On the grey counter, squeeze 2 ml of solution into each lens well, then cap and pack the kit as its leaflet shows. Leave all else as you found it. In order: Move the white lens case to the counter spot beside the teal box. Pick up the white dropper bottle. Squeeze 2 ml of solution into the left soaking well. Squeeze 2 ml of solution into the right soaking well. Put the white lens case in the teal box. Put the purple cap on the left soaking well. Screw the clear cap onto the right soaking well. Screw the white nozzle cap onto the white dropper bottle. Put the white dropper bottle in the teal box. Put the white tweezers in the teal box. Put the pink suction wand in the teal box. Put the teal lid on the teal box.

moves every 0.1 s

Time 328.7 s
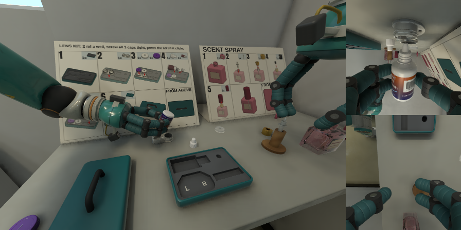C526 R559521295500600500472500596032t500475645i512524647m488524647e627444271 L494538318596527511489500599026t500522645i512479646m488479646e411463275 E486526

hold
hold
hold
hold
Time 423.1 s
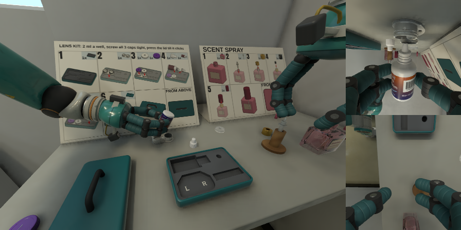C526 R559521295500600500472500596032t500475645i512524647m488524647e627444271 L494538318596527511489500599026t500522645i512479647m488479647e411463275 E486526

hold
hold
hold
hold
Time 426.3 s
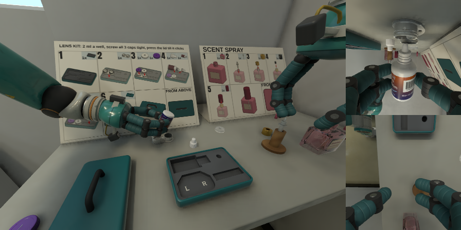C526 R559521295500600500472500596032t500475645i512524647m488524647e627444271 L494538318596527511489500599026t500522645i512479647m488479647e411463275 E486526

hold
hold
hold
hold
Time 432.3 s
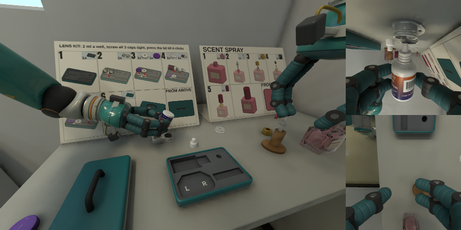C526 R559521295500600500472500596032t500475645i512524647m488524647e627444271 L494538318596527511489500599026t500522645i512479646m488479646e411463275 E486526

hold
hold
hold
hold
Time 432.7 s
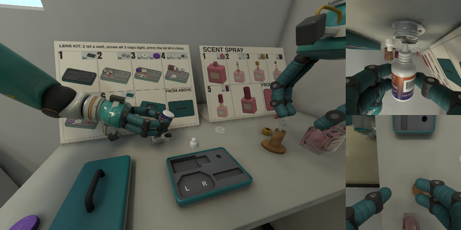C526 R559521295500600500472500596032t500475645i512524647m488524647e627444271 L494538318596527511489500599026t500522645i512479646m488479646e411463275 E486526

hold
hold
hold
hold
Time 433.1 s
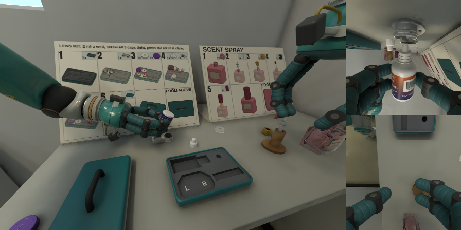C526 R559521295500600500472500596032t500475645i512524647m488524647e627444271 L494538318596527511489500599026t500522645i512479646m488479646e411463275 E486526

hold
hold
hold
hold
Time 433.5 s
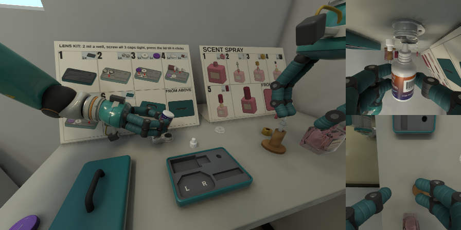C526 R559521295500600500472500596032t500475645i512524647m488524647e627444271 L494538318596527511489500599026t500522645i512479646m488479646e411463275 E486526

hold
hold
hold
hold
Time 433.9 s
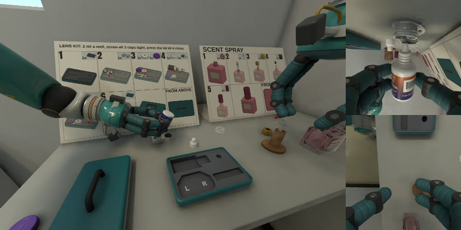C526 R559521295500600500472500596032t500475645i512524647m488524647e627444271 L494538318596527511489500599026t500522645i512479646m488479646e411463275 E486526

hold
hold
hold
hold
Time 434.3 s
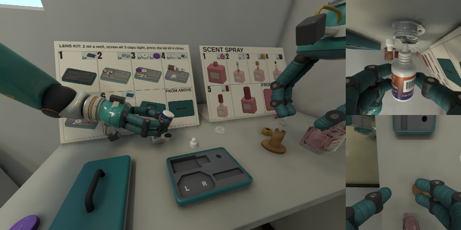C526 R559521295500600500472500596032t500475645i512524647m488524647e627444271 L494538318596527511489500599026t500522645i512479646m488479646e411463275 E486526

hold
hold
hold
hold
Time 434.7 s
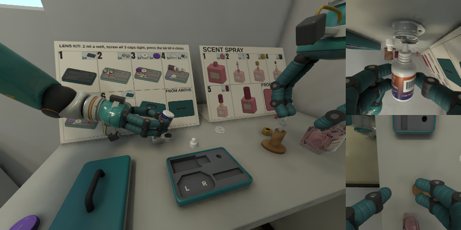C526 R559521295500600500472500596032t500475645i512524647m488524647e627444271 L494538318596527511489500599026t500522645i512479646m488479646e411463275 E486526

hold
hold
hold
hold
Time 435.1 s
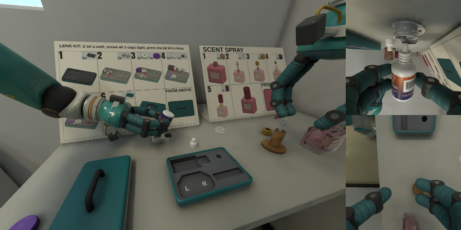C526 R559521295500600500472500596032t500475645i512524647m488524647e627444271 L494538318596527511489500599026t500522645i512479646m488479646e411463275 E486526

hold
hold
hold
hold
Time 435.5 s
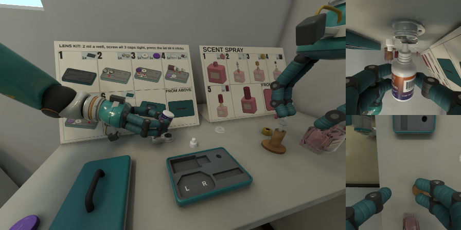C526 R559521295500600500472500596032t500475645i512524647m488524647e627444271 L494538318596527511489500599026t500522645i512479646m488479646e411463275 E486526

hold
hold
hold
hold
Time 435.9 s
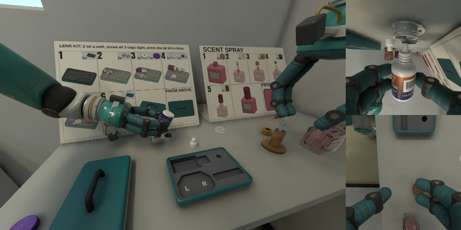C526 R559521295500600500472500596032t500475645i512524647m488524647e627444271 L494538318596527511489500599026t500522645i512479646m488479646e411463275 E486526

hold
hold
hold
hold
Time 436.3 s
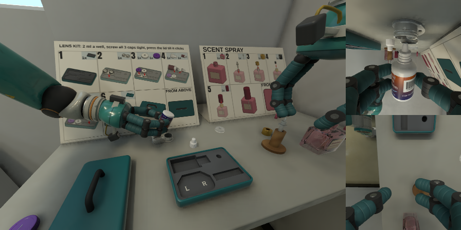C526 R559521295500600500472500596032t500475645i512524647m488524647e627444271 L494538318596527511489500599026t500522645i512479646m488479646e411463275 E486526

hold
hold
hold
hold
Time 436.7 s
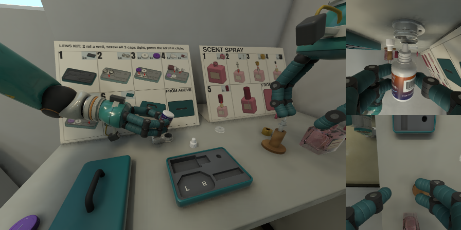C526 R559521295500600500472500596032t500475645i512524647m488524647e627444271 L494538318596527511489500599026t500522645i512479646m488479646e411463275 E486526

hold
hold
hold
hold
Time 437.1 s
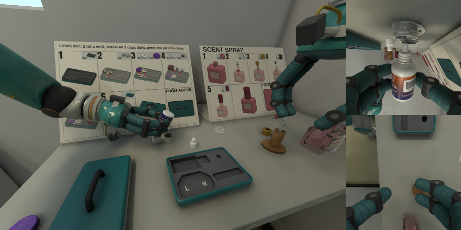C526 R559521295500600500472500596032t500475645i512524647m488524647e627444271 L494538318596527511489500599026t500522645i512479646m488479646e411463275 E486526

hold
hold
hold
hold
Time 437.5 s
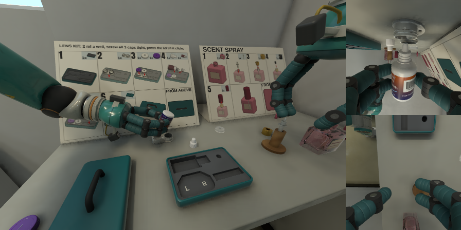C526 R559521295500600500472500596032t500475645i512524647m488524647e627444271 L494538318596527511489500599026t500522645i512479646m488479646e411463275 E486526

hold
hold
hold
hold
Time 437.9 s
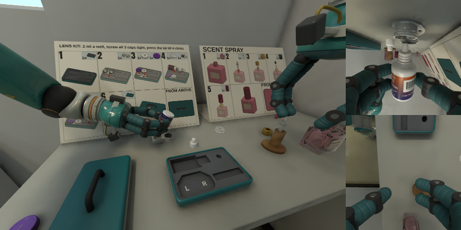C526 R559521295500600500472500596032t500475645i512524647m488524647e627444271 L494538318596527511489500599026t500522645i512479646m488479646e411463275 E486526

hold
hold
hold
hold
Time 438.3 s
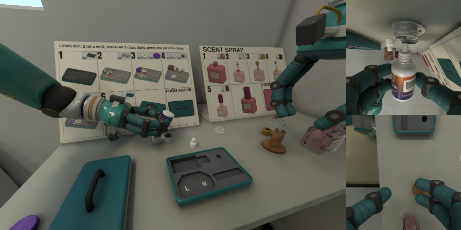C526 R559521295500600500472500596032t500475645i512524647m488524647e627444271 L494538318596527511489500599026t500522645i512479646m488479646e411463275 E486526

hold
hold
hold
hold
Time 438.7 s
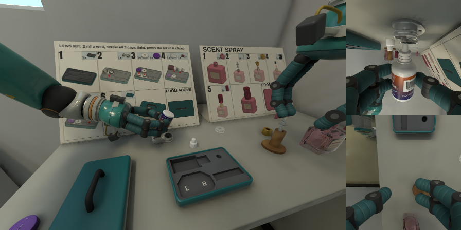C526 R559521295500600500472500596032t500475645i512524647m488524647e627444271 L494538318596527511489500599026t500522645i512479646m488479646e411463275 E486526

hold
hold
hold
hold
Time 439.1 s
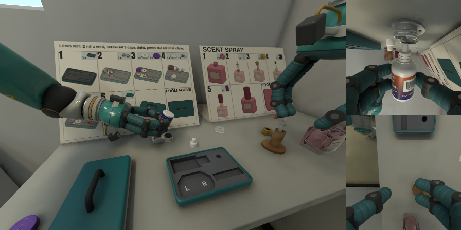C526 R559521295500600500472500596032t500475645i512524647m488524647e627444271 L494538318596527511489500599026t500522645i512479646m488479646e411463275 E486526

hold
hold
hold
hold
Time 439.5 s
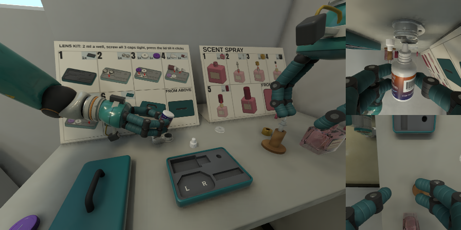C526 R559521295500600500472500596032t500475645i512524647m488524647e627444271 L494538318596527511489500599026t500522645i512479646m488479646e411463275 E486526

hold
hold
hold
hold
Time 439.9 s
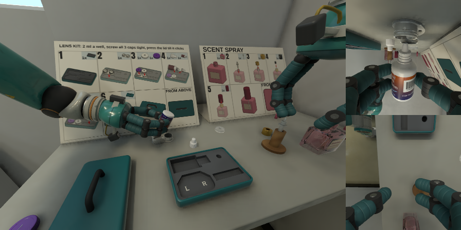C526 R559521295500600500472500596032t500475645i512524647m488524647e627444271 L494538318596527511489500599026t500522645i512479646m488479646e411463275 E486526

hold
hold
hold
hold
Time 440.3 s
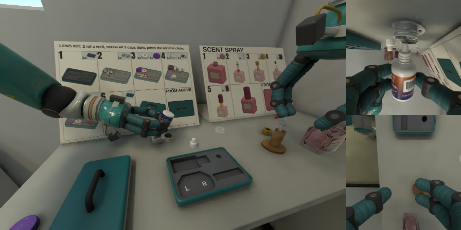C526 R559521295500600500472500596032t500475645i512524647m488524647e627444271 L494538318596527511489500599026t500522645i512479646m488479646e411463275 E486526

hold
hold
hold
hold
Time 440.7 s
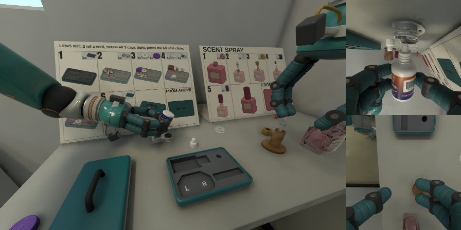C526 R559521295500600500472500596032t500475645i512524647m488524647e627444271 L494538318596527511489500599026t500522645i512479646m488479646e411463275 E486526

hold
hold
hold
hold
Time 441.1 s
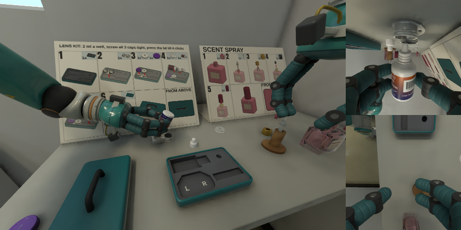C526 R559521295500600500472500596032t500475645i512524647m488524647e627444271 L494538318596527511489500599026t500522645i512479646m488479646e411463275 E486526

hold
hold
Li500510497m500510497
hold
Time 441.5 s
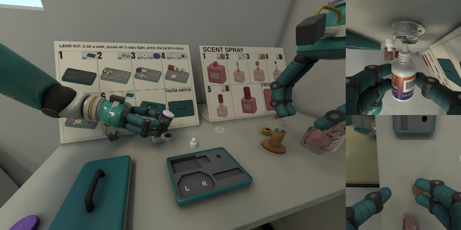C526 R559521295500600500472500596032t500475645i512524647m488524647e627444271 L494538318596527511489500599026t500522645i512479646m488479646e411463275 E486526

hold
hold
hold
hold
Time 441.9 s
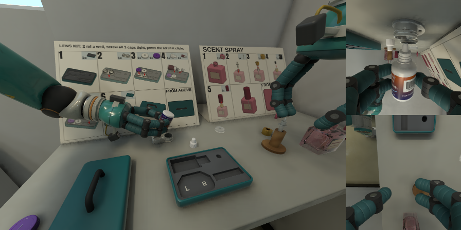C526 R559521295500600500472500596032t500475645i512524647m488524647e627444271 L494538318596527511489500599026t500522645i512479646m488479646e411463275 E486526

hold
hold
hold
hold
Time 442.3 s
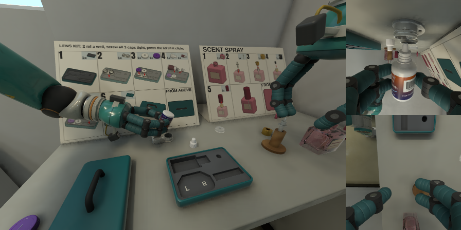C526 R559521295500600500472500596032t500475645i512524647m488524647e627444271 L494538318596527511489500599026t500522645i512479646m488479646e411463275 E486526

hold
hold
hold
hold
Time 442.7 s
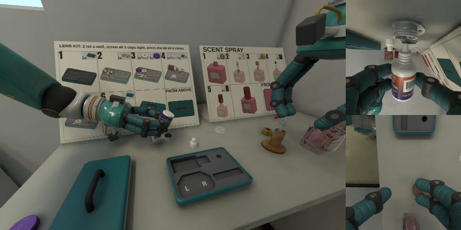C526 R559521295500600500472500596032t500475645i512524647m488524647e627444271 L494538318596527511489500599026t500522645i512479646m488479646e411463275 E486526

hold
hold
hold
hold
